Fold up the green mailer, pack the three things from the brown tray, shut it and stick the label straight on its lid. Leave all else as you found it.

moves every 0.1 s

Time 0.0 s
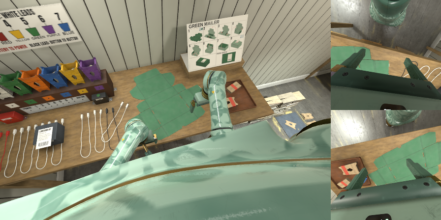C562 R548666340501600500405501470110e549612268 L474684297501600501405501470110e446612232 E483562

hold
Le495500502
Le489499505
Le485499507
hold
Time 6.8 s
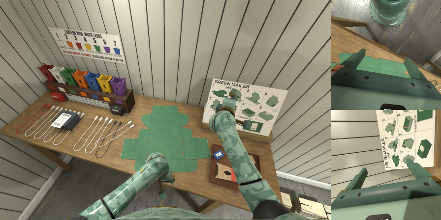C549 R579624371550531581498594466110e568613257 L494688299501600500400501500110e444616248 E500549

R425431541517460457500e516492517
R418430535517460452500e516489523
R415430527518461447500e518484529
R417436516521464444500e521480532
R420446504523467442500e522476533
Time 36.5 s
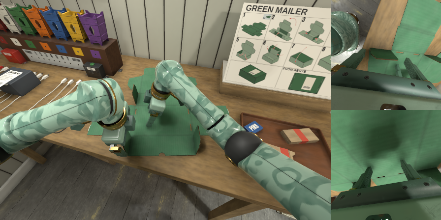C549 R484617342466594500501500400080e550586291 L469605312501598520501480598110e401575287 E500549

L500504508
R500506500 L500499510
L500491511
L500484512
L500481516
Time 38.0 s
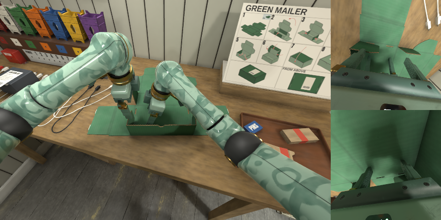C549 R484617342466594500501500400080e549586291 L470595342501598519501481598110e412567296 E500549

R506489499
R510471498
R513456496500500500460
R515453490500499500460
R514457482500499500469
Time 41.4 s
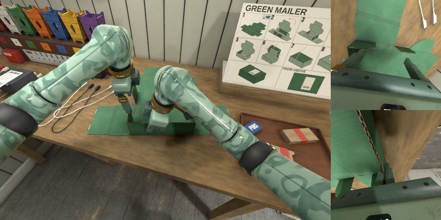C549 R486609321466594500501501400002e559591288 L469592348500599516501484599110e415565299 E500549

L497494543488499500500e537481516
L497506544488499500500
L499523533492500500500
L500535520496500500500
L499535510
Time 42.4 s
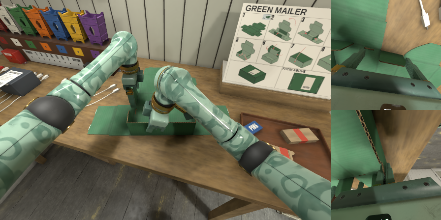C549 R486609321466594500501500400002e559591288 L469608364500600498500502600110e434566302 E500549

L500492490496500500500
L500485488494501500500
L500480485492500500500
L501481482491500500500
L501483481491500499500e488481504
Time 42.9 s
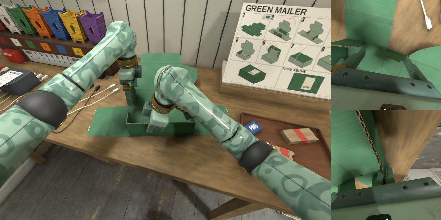C549 R486609321466594499502500400002e559591288 L468600357500600491500509600110e430562303 E500549

L501486482490500499486e488477504
L499490482491500500500e488479503
L500494480492500500485e487485501
L500499479e484492498
L500503478497499499487e482499496
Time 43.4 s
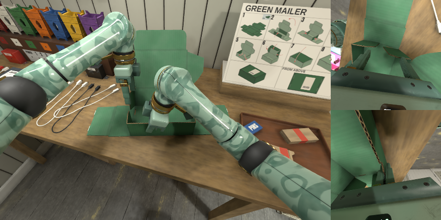C549 R486609321466594499502500400002e559591288 L468594348500598481500519598083e422553304 E500549

L500507476e482505495
L500509476499500500500e483508494
L500511485506500500500
L500512495515500500500
L503511501514500500500
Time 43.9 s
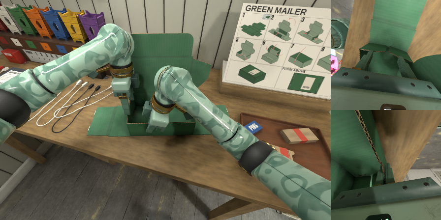C549 R486609321465594499502500400002e559591288 L469598339500600493500507600070e412559300 E500549

R500508502 L506511502508500500500
R500505502 L509511501
R500501501500501500530 L509513501
R500500501
hold
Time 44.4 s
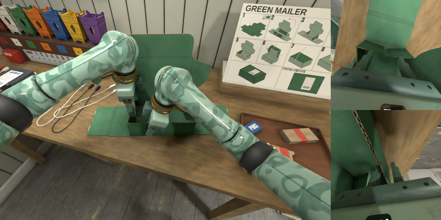C549 R486609321465594500501500400032e559591288 L472599340500600501500499600069e413561300 E500549

L501513500
R500499501
R502494501
R506486502
R513474502499501498500 L500512500
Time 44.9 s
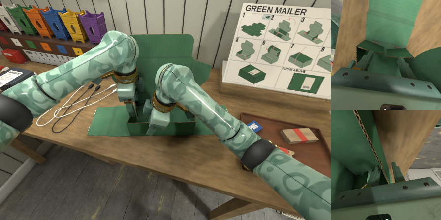C549 R487606321465594500501501400032e561589290 L472599340500600501500499600069e414561300 E500549

R522465503499502496500
R534465505498505492500e529460523
R545471506497508488500e535454520
R554481509497514485500e541454514
R561491512496520484468e544458507
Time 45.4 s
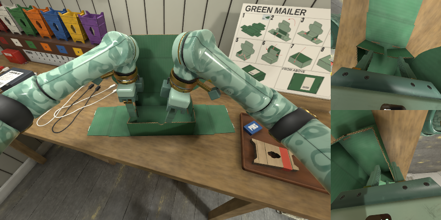C549 R506590323481598501488499401032e577569300 L472599340500600501500499600069e414561300 E500549

R564498516496527487500e545469498
R564502519496533491500e544478491
R563505519497536494500e542485486
R562507520497538495500e539488483
R559509520498539496500e534492482
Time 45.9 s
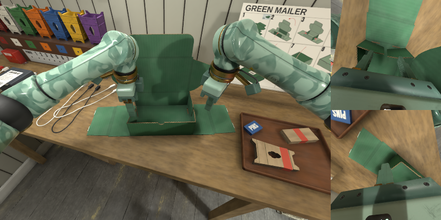C549 R539591331497600501434499425000e599558295 L472599339500600501500499600069e413561300 E500549

R556512519498540497500e529496481
R551517517499541499500e524501482
R546521516499541499500e520504483
R538524513500534499500e514508485
R530524511500524500500
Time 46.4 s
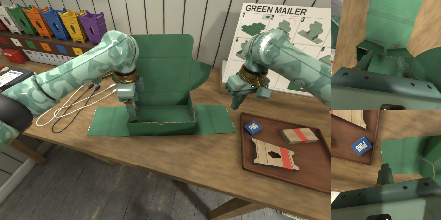C549 R565600340500600500401500486000e611559286 L472599339500600501500499600069e413561300 E500549

R519520507500514500500
R511515505
R504509503
R500503501500500500500
R499500501
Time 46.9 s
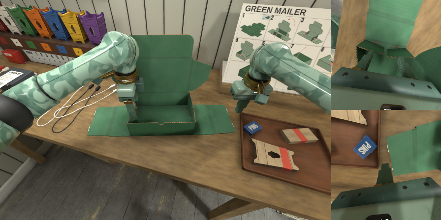C549 R571607341500600500400500499000e612562284 L472599340500600501500499600069e414561300 E500549

hold
hold
hold
R499501502
R499502503
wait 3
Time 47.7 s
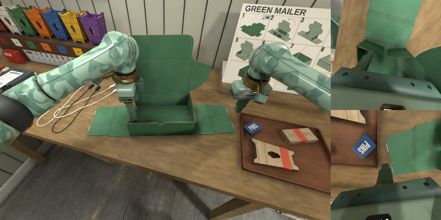C549 R571607342500600500400500499000e612562284 L472599340500600501500499600069e414561300 E500549

R499512502
R499524503500499500500
R498527502
R498522502
R497515502
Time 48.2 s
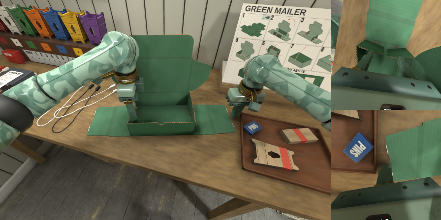C549 R570617342500600500400500498000e610567283 L472599340500600501500499600069e414561300 E500549

R496509501
R495504501
R493502500
R492497500
R494490501
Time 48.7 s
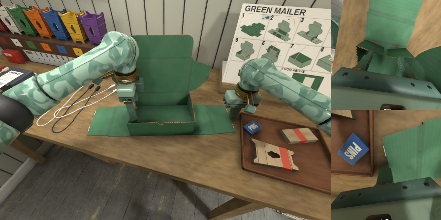C549 R569618342501600500400501498000e609568284 L472599340500600501500499600069e413561300 E500549

R492480501
R489475501
R486476500
R486481500
R496494501
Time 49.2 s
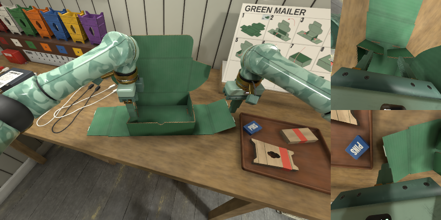C549 R565607342501600500400501498000e609562287 L472599340500600501500499600069e413561300 E500549

R509508502
R515521502
R513528501e503519490
R507525501
R501518501
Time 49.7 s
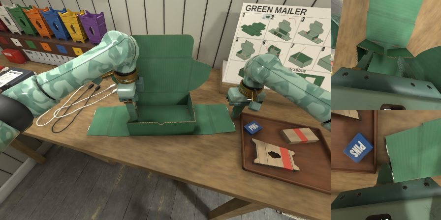C549 R570616342500600500400500498000e610567283 L472599339500600501500499600069e413561300 E500549

R495509501
R492503501
R492498501
R494493501500500501500
R494487501500500508500
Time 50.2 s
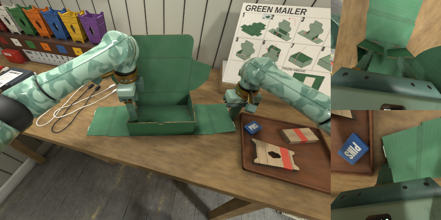C549 R568617342500600500400500498000e609568284 L472599339500600501500499600069e413561300 E500549

R492483501500500516500
R487481500500500522500
R482481500499500525500
R477485500499499525500
R472491500499499523500
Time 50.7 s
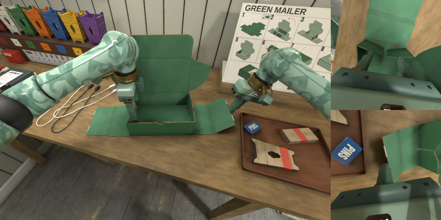C549 R563608342468595500405468498000e613568279 L472599339500600501500499600069e413561300 E500549

R471500500499500517500
R473506501500500512500
R477509501500500507500
R479510500
R482506499499500505500
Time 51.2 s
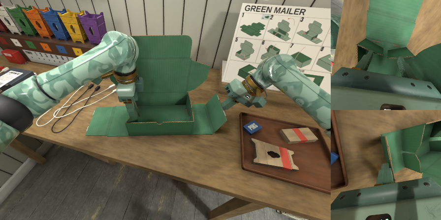C549 R551609342447585499415447498000e611573279 L472599340500600501500499600069e413561300 E500549

R487497501500500508518
R490493501500500512500
R487497501499500516540
R482501501499500519530e491520492
R478500501500500519524
